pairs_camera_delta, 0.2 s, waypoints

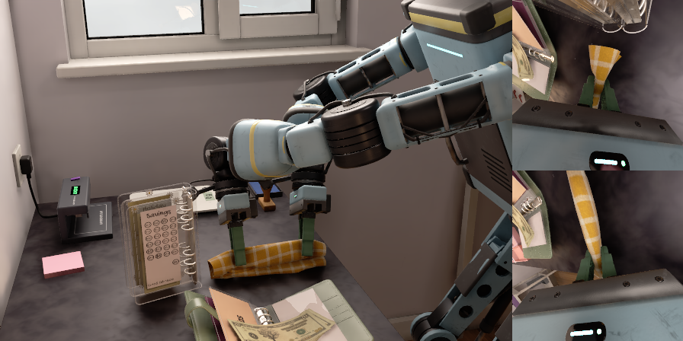R 98 157 1160, -5 98 -19, -18 18 97, 14. L -32 171 1134, 13 98 -15, -19 17 97, 14. Base. Camera 561, -2 -95 -32

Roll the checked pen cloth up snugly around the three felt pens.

R: position x=-5 y=-1 z=+24 rotation rx=+9.2 ry=-0.9 rz=+2.0 grip=-5 | L: position x=-5 y=-1 z=+24 rotation rx=+9.2 ry=-0.9 rz=+2.0 grip=-5 | base forward=+0 left=+0 turn_left=+0.0
